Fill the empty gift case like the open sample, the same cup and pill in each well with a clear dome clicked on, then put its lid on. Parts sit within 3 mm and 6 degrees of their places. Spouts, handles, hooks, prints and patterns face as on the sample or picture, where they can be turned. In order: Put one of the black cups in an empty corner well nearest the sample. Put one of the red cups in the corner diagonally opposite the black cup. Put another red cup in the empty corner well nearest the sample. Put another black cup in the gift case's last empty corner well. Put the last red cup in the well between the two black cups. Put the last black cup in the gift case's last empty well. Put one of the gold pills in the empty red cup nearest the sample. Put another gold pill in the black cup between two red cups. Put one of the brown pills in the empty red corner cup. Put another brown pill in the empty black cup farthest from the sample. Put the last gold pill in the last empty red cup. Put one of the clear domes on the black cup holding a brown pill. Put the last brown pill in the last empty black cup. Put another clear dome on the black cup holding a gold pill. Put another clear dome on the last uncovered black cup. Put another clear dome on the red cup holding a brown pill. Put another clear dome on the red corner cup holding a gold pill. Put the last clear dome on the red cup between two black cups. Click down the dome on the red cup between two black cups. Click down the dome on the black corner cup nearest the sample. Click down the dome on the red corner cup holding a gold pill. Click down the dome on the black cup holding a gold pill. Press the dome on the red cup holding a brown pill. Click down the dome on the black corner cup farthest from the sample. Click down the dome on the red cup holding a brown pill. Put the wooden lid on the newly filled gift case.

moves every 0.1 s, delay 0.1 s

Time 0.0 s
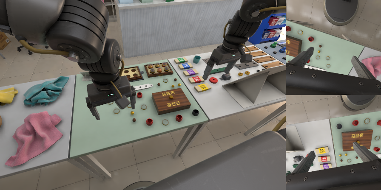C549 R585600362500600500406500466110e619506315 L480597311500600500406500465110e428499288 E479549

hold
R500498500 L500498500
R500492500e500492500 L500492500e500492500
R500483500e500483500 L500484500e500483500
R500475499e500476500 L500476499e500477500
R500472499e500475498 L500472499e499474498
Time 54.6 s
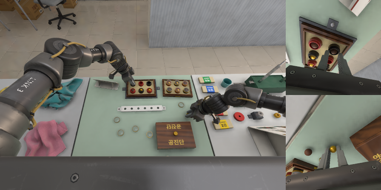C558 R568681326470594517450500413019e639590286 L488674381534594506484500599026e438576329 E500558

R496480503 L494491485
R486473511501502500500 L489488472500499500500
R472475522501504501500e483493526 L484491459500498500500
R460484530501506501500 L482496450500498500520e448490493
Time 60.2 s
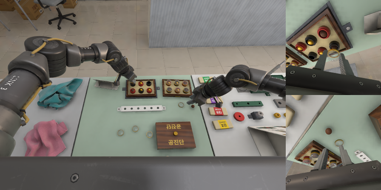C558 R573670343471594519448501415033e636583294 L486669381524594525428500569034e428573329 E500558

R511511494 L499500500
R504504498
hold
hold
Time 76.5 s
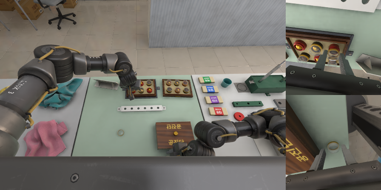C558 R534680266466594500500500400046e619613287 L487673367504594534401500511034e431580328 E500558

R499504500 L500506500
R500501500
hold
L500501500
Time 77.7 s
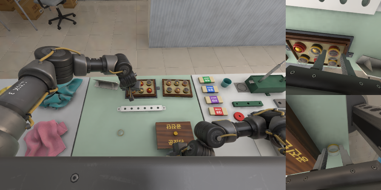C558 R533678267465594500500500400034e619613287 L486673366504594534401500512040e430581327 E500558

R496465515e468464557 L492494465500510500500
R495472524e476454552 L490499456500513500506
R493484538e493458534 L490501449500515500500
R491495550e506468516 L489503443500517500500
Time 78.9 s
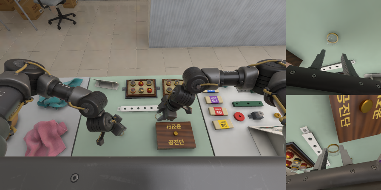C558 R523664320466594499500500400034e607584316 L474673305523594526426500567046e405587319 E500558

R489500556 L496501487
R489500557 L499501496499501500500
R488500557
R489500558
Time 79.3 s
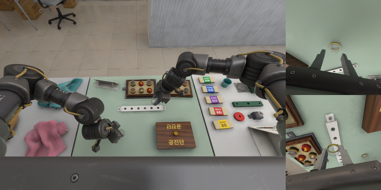C558 R518664343466594499501500400034e598580322 L473673300525594524430500571046e403590317 E500558

R489500557
R490504550501499500500
R493512534
R497515519
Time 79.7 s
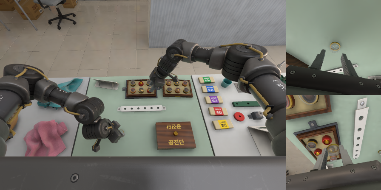C558 R514665364465594499502500400034e583578326 L473673300525594524430500571046e403590317 E500558

hold
R501503501
hold
hold
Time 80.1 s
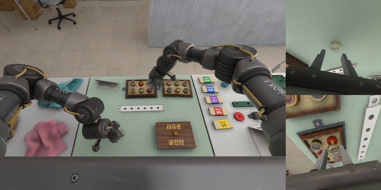C558 R514669367465594499502500400034e577579327 L473673300525594524430500571046e403590317 E500558

R500507500 L499509501
R500513501 L498518502
R500514500 L497520501
R500510501 L498514500
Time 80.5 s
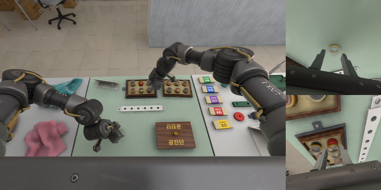C558 R514672367466594499502500400034e576581326 L472678300524594524430500571046e400593314 E500558

R500508500 L500509500
R500506500 L501504500
hold
R500501500 L500500500
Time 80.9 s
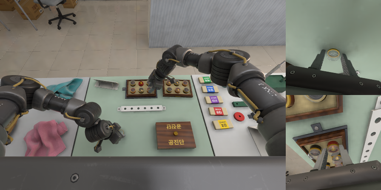C558 R514675368466594499502500400034e574583326 L472681300525594524430500571046e397596311 E500558

hold
R500501500500501500506 L500500500500500500486
L500500500
R500501500500500500500
hold
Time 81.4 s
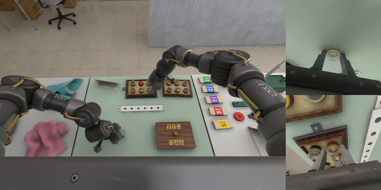C558 R514675367466594500501500400040e575583326 L472681300525594524430500571034e397596311 E500558

hold
hold
R501492499 L500492501e506492507
R501480499e509485504 L501478502e513480518
R504473491500501500500 L505467512
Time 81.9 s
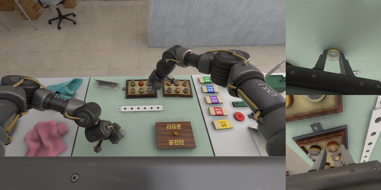C558 R514674367466594499502500400040e575583326 L472680300524594524430500571034e398595312 E500558

R510475477500503500500 L509466527
R516483463499504500500 L514473541
R519492456500505500500 L517485549500499501500
R520499452499505500497 L518495553
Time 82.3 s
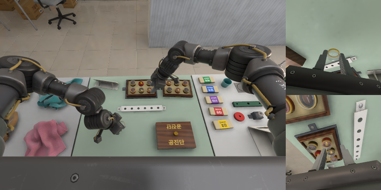C558 R517665359466594501498500400040e588578325 L475668310525594524430500571034e404582321 E500558

R520500450499505500500 L518498555e513486509
R520499451499505501500 L519499555
R520500451500506501500e534506482 L518499554501499500500
R521501450499506500500e531504483 L519500554
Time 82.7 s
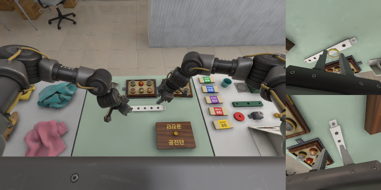C558 R525664340466594504491500400037e605581319 L483667332524594524429500571034e410576324 E500558

R521500450499505500500 L518500553
R520500451499505500500 L518500554
R520500450500505500500 L518499555500499500500e530495507
R520500452500505500500 L518500553e536494507
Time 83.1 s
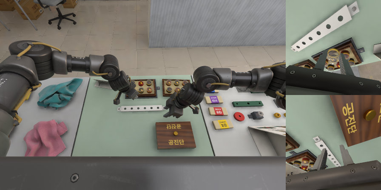C558 R534664320466594506482500402037e617584311 L490667354524594525429500570034e419575327 E500558

R521500452499505500500 L518500554
R518501458499505500500 L515503546501499500500
R514503467500504500500 L512506536
R508503479500502500500 L507507523
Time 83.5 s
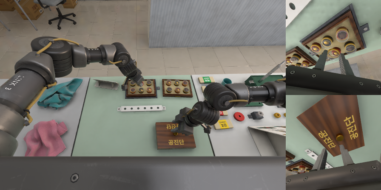C558 R542664301467594509475500403037e625587303 L498667375523594525428500569034e434574329 E500558

hold
L500501503
hold
R500500500
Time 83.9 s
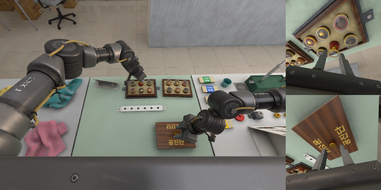C558 R544665295467594509473500404037e628589299 L500669381523594525428500569034e441576329 E500558

L500501499
L500507499
L499513500
L499514500
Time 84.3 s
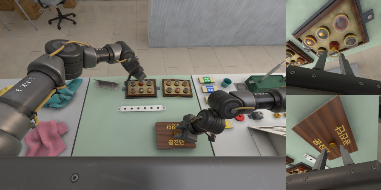C558 R544665295467594509473500404037e628589299 L500670381523594525428499569034e441576329 E500558

L500511500
L501507500
L501506499500500500506
hold
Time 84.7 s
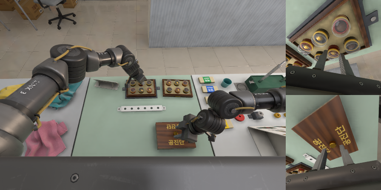C558 R544665295467594509473500404037e628589299 L500674381523594525428499569034e443580328 E500558

hold
hold
L499498500
L500490500
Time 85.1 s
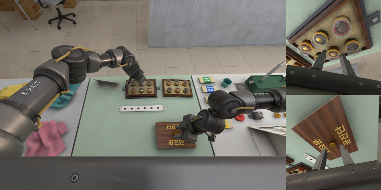C558 R544665295467594509473500404037e628589299 L500675381523594525428499569040e443580327 E500558

L500482501
L503481505
L506487508
L505494507
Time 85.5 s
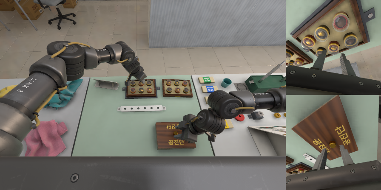C558 R544665296467594509473500404037e628589299 L501669383523594526428499569040e442577329 E500558

hold
hold
hold
L500500499500500500467
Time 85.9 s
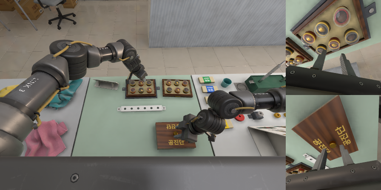C558 R544665295467594509474500404037e628589299 L501668384523594525428499569040e444576329 E500558

hold
hold
hold
hold
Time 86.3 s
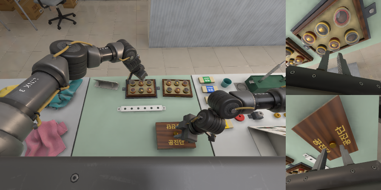C558 R544665295467594509473500404037e628589299 L501668384523594525428499569016e444576329 E500558

hold
hold
hold
L500507500
L499514500
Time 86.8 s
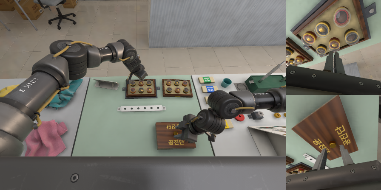C558 R544665295467594509473500404037e628589299 L502668384523594525428499569004e444576329 E500558

L498517499
L498514499
hold
L498514499
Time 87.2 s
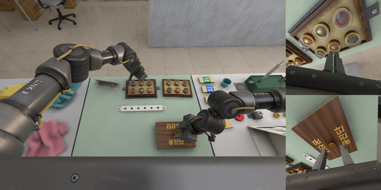C557 R544665296467594510473501404037e628589300 L501671385524593526427499569004e445579329 E500558

L498515499498500500500
hold
hold
hold
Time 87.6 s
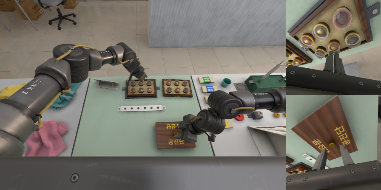C557 R544665296467594510473501404037e628589300 L501672385525593526427500569004e445579329 E500558

R500500502
hold
L498515498
L498516498
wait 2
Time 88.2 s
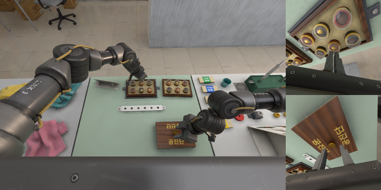C557 R544665296467594510473501404037e628589300 L501672385525593526427500569004e445579329 E500558

L499509499e505500500
L499503499
L500499500
L502496500
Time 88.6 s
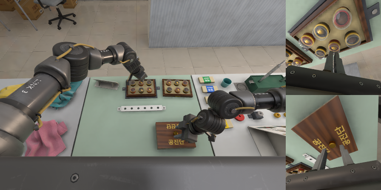C558 R544665295467594509473500404037e628589299 L501671384524594525428500569004e445578328 E500558

L516493499
L530491499
L534496499
L529502499
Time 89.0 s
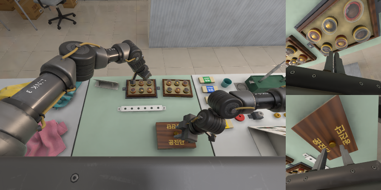C558 R544665295467594509474500404037e628589300 L509669384524594525428500569004e451577328 E500558

L518508499
L507510500
L500512499
L498514498
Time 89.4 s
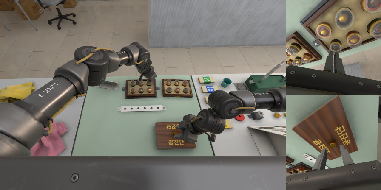C558 R544665295467594509474500404037e628589299 L516671384524594525428500569004e461579325 E500558

L498515498
hold
hold
hold
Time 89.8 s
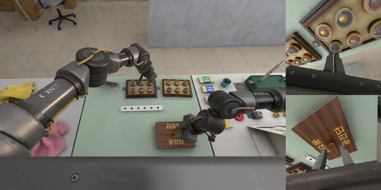C557 R544665296467594510473501404037e628589300 L516672385524593526427500569004e462580325 E500558

hold
L498508499
L499503500
L500499501
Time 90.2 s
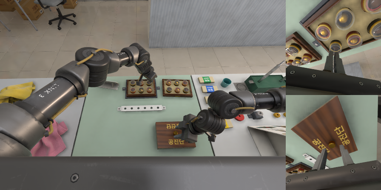C557 R544665296467594510473500404037e628589300 L516671384524594526427500569004e462580325 E500558

L500496498
L500493484
L500492469e468490510
L499495465e470494508
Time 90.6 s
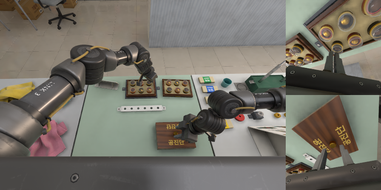C558 R544665295467594509474500404037e628588299 L516670380524594525427500569004e459579325 E500558

L499501471
L500508482
L501512491
L500513497
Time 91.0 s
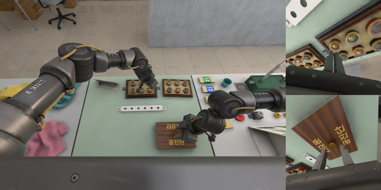C558 R544665295467594509473500404037e628589299 L516671370524594525427500569004e450578328 E500558

L498514497
L498514498
hold
hold
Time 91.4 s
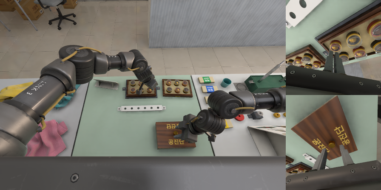C557 R544665296467594510473501404037e628589300 L516672370524593526427500569004e450580328 E500558

hold
L499508499
L500502501
L501499501
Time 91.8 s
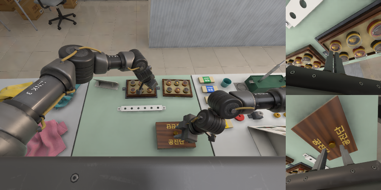C558 R544665296467594509473500404037e628589300 L516671370524594526427500569004e449580328 E500558

L498496501
L485493499
L470491498
L466496498e466493504
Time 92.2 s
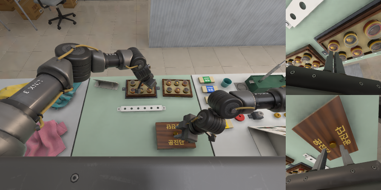C558 R544665295467594509474500404037e628588299 L512669369524594525427500569004e447578328 E500558

L471502499
L483508500
L493511500
L499513498
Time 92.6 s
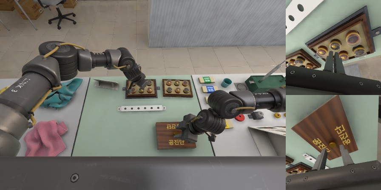C558 R544665295467594509473500404037e629588299 L503671369524594525427500569004e436577329 E500558

L498514498
L498515498
hold
hold
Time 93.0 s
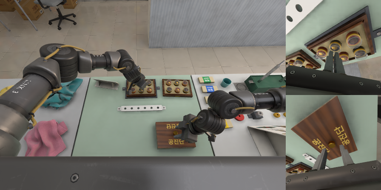C557 R544665296467594510473501404037e628589300 L503672370525593526427500569004e436579329 E500558

hold
hold
L498508500
L499503501
L499502502
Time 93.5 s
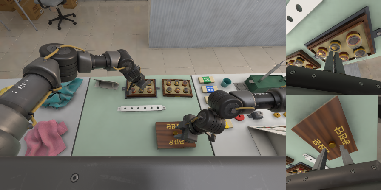C557 R544665296467594510473500404037e628589300 L502671370524593526427500569004e435579329 E500558

L499501501
L499499501
L497496501
L486493500
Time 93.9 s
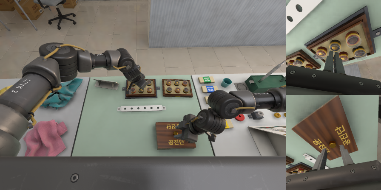C558 R544665295467594509473500404037e628588300 L502671369524594525428500569004e435578328 E500558

L472492499e473490501
L467497499
L472502499
L483508499
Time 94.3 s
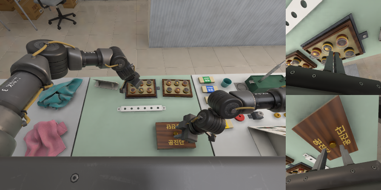C558 R544665295467594509474500404037e628589299 L493669369524594525427500569004e427575328 E500558

L492511500
L498513499
L498514498
L498515498
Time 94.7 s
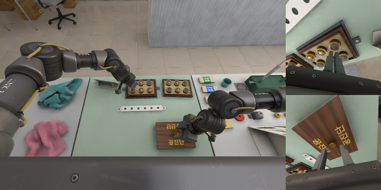C558 R544665295467594509473500404037e628589299 L489671369524594525428500569004e423577328 E500558

hold
hold
hold
hold
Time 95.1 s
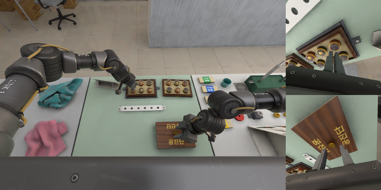C557 R544665296467594510473500404037e628589300 L489672370525593526427500569004e423578328 E500558

hold
L498509499
L498504500
L498503501
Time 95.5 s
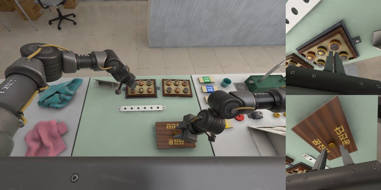C557 R544665296467594510473500404037e628589300 L489671370525593526427500569004e423578328 E500558

L499502501
L499500500
L499497502
L500494515
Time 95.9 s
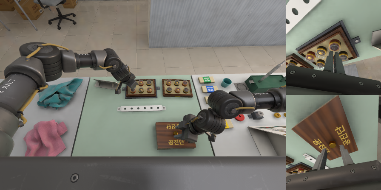C558 R544665295467594509473500404037e628589299 L488671369524594525428500569004e423577328 E500558

L501492528
L501496532e520493504
L501502527
L500507517
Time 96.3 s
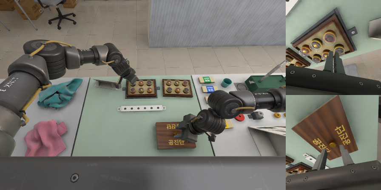C558 R544665295467594509473500404037e628589299 L489669378524594525427500569004e428575329 E500558

L499511507
L498513501
L498514499
L498515499
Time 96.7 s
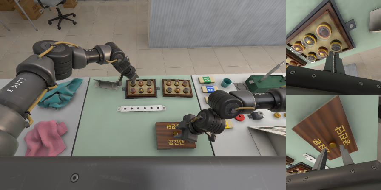C558 R544665296467594509474500404037e628589300 L489671383524594525428500569004e432577329 E500558

hold
hold
hold
L499508499
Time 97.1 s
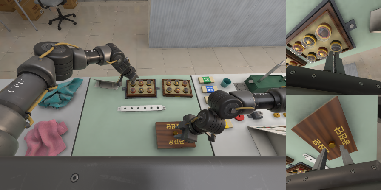C557 R544665296467594510473501404037e628589300 L489672384524593526428500569004e432577330 E500558

L500503500
L500499500
L500496497
L499493484
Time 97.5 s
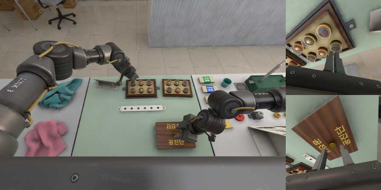C558 R544665295467594509473500404037e628589299 L489671383524594525428500569004e432577329 E500558

L497491470
L497496466
L498502471e483501497
L499508482e493503498
